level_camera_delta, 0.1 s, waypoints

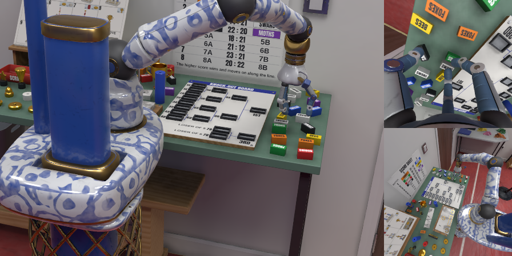R 324 678 1598, 0 100 0, -96 0 26, 45, tips 0 -60 147, 13 8 147, -13 8 147. Base. Camera 764, 2 43 90, 100 -4 0

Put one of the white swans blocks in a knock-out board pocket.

R500500500500500500499t500500500i500500500m500500500 B513506500
